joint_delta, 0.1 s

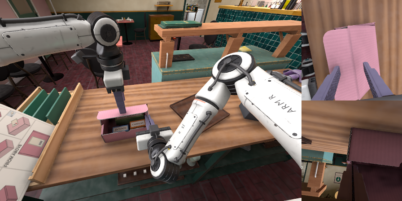R joints 94 10 -135 126 10 -102 139, 488 -75 91, 94 0 -34, 0 100 2, 1. L joints 107 14 -95 83 102 -90 -21, 491 26 200, 7 0 -100, 100 1 7, 56. Torso joints 336. Base. Head -12 42. Camera 151 -18 511, 73 -16 -67, -21 -98 0

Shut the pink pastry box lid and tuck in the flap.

R502501502502502501499499 L489510486537484527525501 B500500500
